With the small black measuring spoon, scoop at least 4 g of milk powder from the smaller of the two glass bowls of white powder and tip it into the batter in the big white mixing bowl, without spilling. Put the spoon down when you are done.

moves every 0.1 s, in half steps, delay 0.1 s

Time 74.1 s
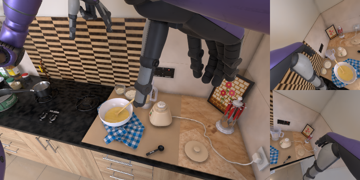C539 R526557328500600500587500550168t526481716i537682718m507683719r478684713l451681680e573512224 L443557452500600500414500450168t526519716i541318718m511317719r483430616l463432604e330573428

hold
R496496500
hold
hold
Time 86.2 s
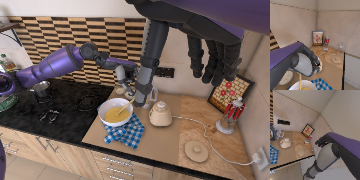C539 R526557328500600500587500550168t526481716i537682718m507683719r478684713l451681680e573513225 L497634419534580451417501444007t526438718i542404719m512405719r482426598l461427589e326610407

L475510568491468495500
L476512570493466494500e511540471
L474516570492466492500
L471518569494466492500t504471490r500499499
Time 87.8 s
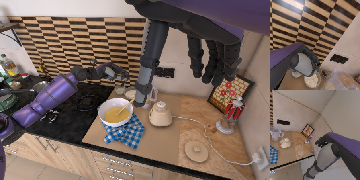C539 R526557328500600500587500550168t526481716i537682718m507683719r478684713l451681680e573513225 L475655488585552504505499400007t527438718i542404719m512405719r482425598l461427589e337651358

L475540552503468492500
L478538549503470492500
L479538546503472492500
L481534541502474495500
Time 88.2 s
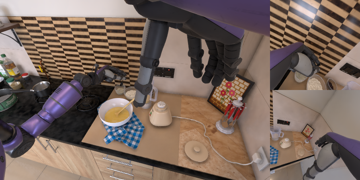C539 R526557328500600500587500550168t526482716i537682718m507683719r478684713l451681680e573513225 L470662500586546520522500402007t527438718i542404719m512405719r482425598l461427589e348657350

L488522523501484497500
hold
hold
hold
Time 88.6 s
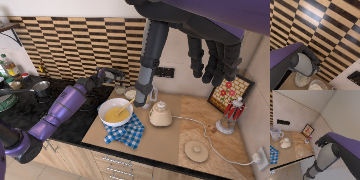C539 R526557328500600500587500550168t526481716i537682718m507683719r478684713l451681680e573513225 L468666506585543529532500405007t527438718i542404719m512405719r482425598l461427589e358660345

hold
L499502498500498500500
L497502497500498500500
L497500497
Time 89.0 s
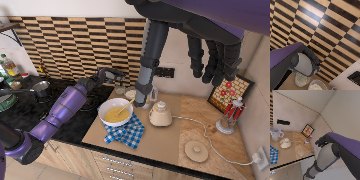C539 R526557328500600500587500550168t526482716i537682718m507683719r478684713l451681680e573513225 L468667506585543530533500406007t527438718i542404719m512405719r482425598l461427589e360661344

hold
hold
L497502499
L493516494502500495500
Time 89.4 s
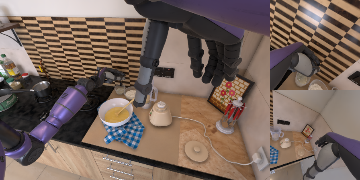C539 R526557328500600500587500550168t526481716i537682718m507683719r478684713l451681680e573513225 L468667506585544530534500406007t527438718i542404719m512405719r482425598l461427589e360661344

L488532492504500489500
L485542491504500485500
L486540493504500485500
L488536492505500487500
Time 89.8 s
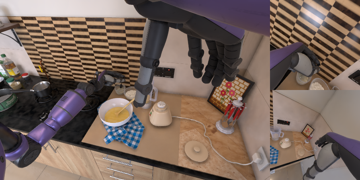C539 R526557328500600500587500550168t526481716i537682718m507683719r478684713l451681680e573513225 L467672505587537531533500406007t527438718i542404719m512405719r482425598l461427589e357661341

L489530494505498487500
L489524496502498490500
L489518496
L488512497
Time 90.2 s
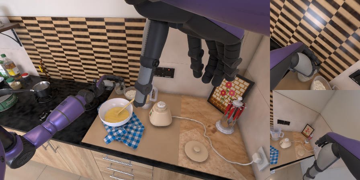C539 R526557328500600500587500550168t526481716i537682718m507683719r478684713l451681680e573513225 L465679504591528532533500406007t527438718i542404719m512405719r482425598l461427589e351660340

L487508495
L482504493
L479500492
L479498492
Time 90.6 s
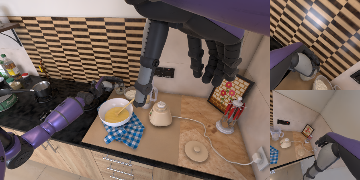C539 R526557328500600500587500550168t526481716i537682718m507683719r478684713l451681680e573513225 L463681503590528532534500406007t527438718i542404719m512405719r482425598l461427589e349660339

L480496494
L480498494
L482500495
L497498499497500512500
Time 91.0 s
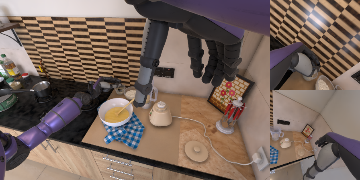C539 R526557328500600500587500550168t526482716i537682718m507683719r478684713l451681680e573513225 L459680502590528533534500406007t527438718i542404719m512405719r482425598l461427589e345659338

L512498503492502526500e558514518
L522496506488502533500e574514529
L523500507487500536500e582512534
L526500508487500536500e583506544
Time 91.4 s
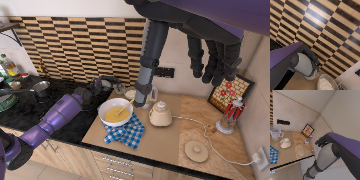C539 R526557328500600500587500549168t526482716i537682718m507683719r478684713l451681680e573513225 L460682502585543530533500406007t527438718i542404719m512405719r482425598l461427589e351660339

L528502509487500536500e577500556
L526502508489500535500e569494562
L521498508490502533500e563490564
L518492505491502528500e555488565
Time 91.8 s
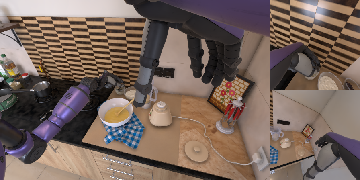C539 R526557328500600500587500550168t526481716i537682718m507683719r478684713l451681680e573513225 L465684504570567526535500406007t527438718i542404719m512405719r482425598l461427589e364661347

L515488504492502526500
L513484505491502524500
L512480503492502521500
L508472503495502513500
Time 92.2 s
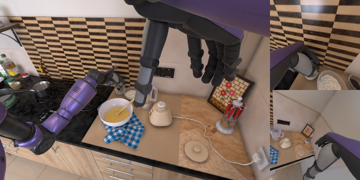C539 R526557328500600500587500550168t526481716i537682718m507683719r478684713l451681680e573513225 L467683505555581520535500406007t527438718i542404719m512405719r482425598l461427589e371659357

L503466501497502508500
L502460499
L502458499499502503500
L499472498
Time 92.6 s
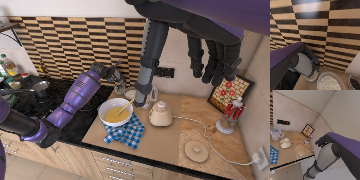C539 R526557328500600500587500550168t526481716i537682718m507683719r478684713l451681680e573513225 L468676506549585518535500406007t527438718i542404719m512405719r482425598l461427589e375656364

hold
hold
hold
hold
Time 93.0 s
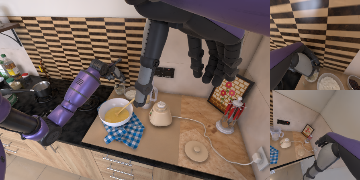C539 R526557328500600500587500550168t526481716i537682718m507683719r478684713l451681680e573513225 L468674505548586517534500406007t527438718i542404719m512405719r482425598l461427589e376656365

L499498498
L499496498
L499496498
Lt502471491m498514494
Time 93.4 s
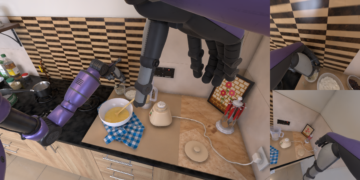C539 R526557328500600500587500550168t526481716i537682718m507683719r478684713l451681680e573513225 L468674505548586517534500406007t527438718i542404719m512405719r482425598l461427589e375656365

hold
hold
hold
L499486483499502503500
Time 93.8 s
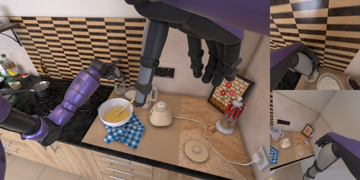C539 R526557328500600500587500550168t526481716i537682718m507683719r478684713l451681680e573513225 L468673505548586517534500406007t526438718i542404720m511405720r482425598l461427589e376656365

L499474468499504507500
L500468461498506510500
L501470458496506511500e514488527
L501470458494506511500
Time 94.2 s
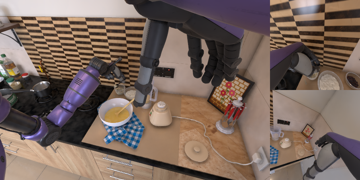C539 R526557328500600500587500550168t526481716i537682718m507683719r478684713l451681680e572513225 L468669500545588516532501405007t526438718i542404720m511405720r482425598l461427589e375656365

L500468456492506512500
L499464452493508514500
L501462447493510514500
L501462443493510514500
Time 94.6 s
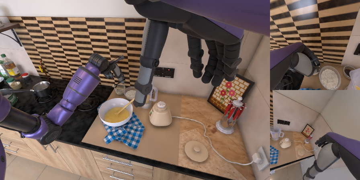C539 R526557328500600500587500550168t526482716i537682718m507683719r478684713l451681680e573513225 L468662489536592512528501404007t526438718i542404720m511405720r482425598l461427589e375655368

L500462441492510512500
L500462435492512512500
L499464428491514510500e517488528
L500468419492514506500e513492519
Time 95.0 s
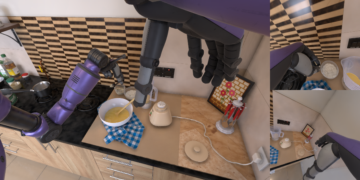C539 R526557328500600500587500550168t526482716i537682718m507683719r478684713l451681680e573513225 L468655477529595508523501403007t526438718i542404720m511405720r482425598l461427589e375654369

L497472414491518504500
L497480409488522499500
L496486406488522492500
L500492406487520490500
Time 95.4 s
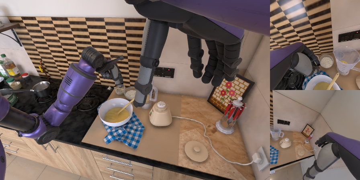C539 R526557328500600500587500550168t526481716i537682718m507683719r478684713l451681680e572513225 L468650458528596502511498401007t526438718i542404720m511405720r482425598l461427589e372655367

L504494411489518490500
L509492435488514483500e509510470
L507490462487508475500
L494486485486502469500
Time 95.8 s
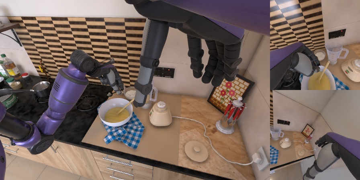C539 R526557328500600500587500550168t526481716i537682718m507683719r478684713l451681680e572513225 L470648440536593493498493400007t526438718i542404720m511405720r482425598l461427589e368659355

L481486497487500464500e486508467
L476486504488500464500e458502475
L472488506491498465500e464504468
L472490506491498465500e466504462
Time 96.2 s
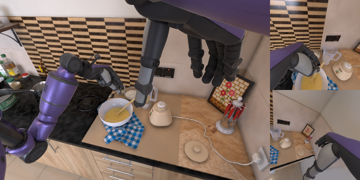C539 R526557328500600500587500550168t526481716i537682718m507683719r478684713l451681680e573513225 L470644438558580483493485401007t526438718i542404720m511405720r482425598l461427589e362661346

L474492505490498463500e456498465
L472494506490498463500e449494468
L468496507489496465500e447492469
L468498507491496465500e451490467
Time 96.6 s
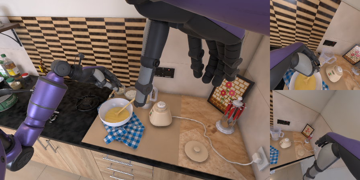C539 R526557328500600500587500550168t526482716i537682718m507683719r478684713l451681680e573513225 L466641439576560477487480403007t526438718i542404720m511405720r482425598l461427589e348660336

L470498507491496465500e455488467
L471502504488496464500e459490470
L472504506488496464500e462490473
L472508506488496464500e468490477
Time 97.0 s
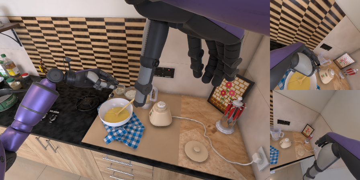C539 R526557328500600500587500550168t526482716i537682718m507683719r478684713l451681680e573513225 L462639440589536473481476405007t526438718i542404720m511405720r482425598l461427589e334657327

L472508506488496464500e476490480
L471510504489496465500e485494485
L473512503489496465500e495498489
L476514504489496465500e509504492
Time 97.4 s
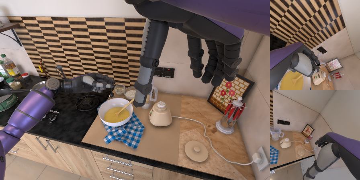C539 R526557328500600500587500550168t526481716i537682718m507683719r478684713l451681680e573513225 L457638441596509472475475407007t526438718i542404720m511405720r482425598l461427589e325653321

L476516506487496466500e522510495
L478518505487498466500e530514500
L478518505487500466500e540518502
L480518504489500465500e557524501
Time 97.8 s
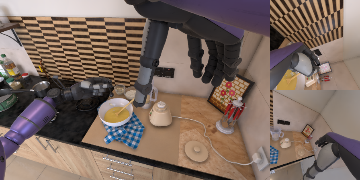C539 R526557328500600500587500550168t526482716i537682718m507683719r478684713l451681680e573513225 L451639443594478473468476408007t526438718i542404720m511405720r482425598l461427589e330655315

L484518503489500465500e558524503
L486520502489500465500e554520509
L486518502490500467500e559518509
L490512502493500479500e544514511
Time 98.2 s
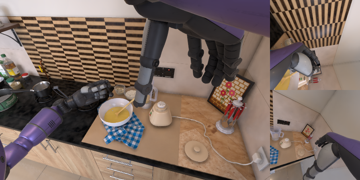C539 R526557328500600500587500550168t526481716i537682718m507683719r478684713l451681680e573513225 L447641444586455476463478410007t526438718i542404720m511405720r482425598l461427589e339659313

hold
hold
hold
hold
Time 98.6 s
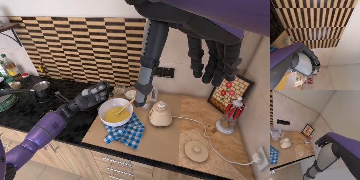C539 R526557328500600500587500550168t526481716i537682718m507683719r478684713l451681680e573513225 L446642444581446477461479410007t526438718i542404720m511405720r482425598l461427589e344660312

hold
hold
L497500499
hold
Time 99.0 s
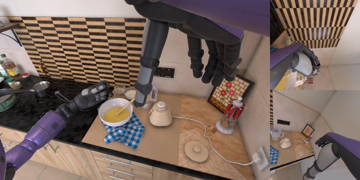C539 R526557328500600500587500550168t526482716i537682718m507683719r478684713l451681680e573513225 L446642444581447477461479410007t526438718i542404720m511405720r482425598l461427589e343660312

hold
hold
hold
hold
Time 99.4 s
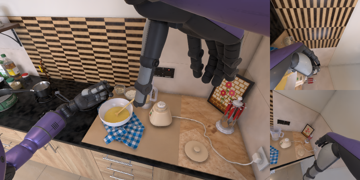C539 R526557328500600500587500550168t526481716i537682718m507683719r478684713l451681680e573513225 L446643444581447477461479410007t526438718i542404720m511405720r482425598l461427589e343660313

hold
hold
hold
hold
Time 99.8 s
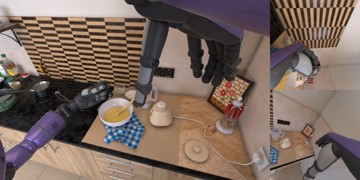C539 R526557328500600500587500550168t526481716i537682718m507683719r478684713l451681680e573513225 L446643444581447477461479410007t526438718i542404720m511405720r482425598l461427589e343660313

hold
hold
hold
hold
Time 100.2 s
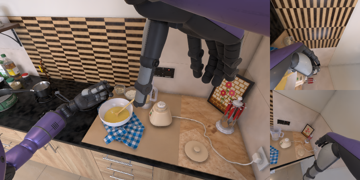C539 R526557328500600500587500550168t526481716i537682718m507683719r478684713l451681680e573513225 L446643444581447477461479410007t526438718i542404720m511405720r482425598l461427589e343660313

hold
hold
hold
hold
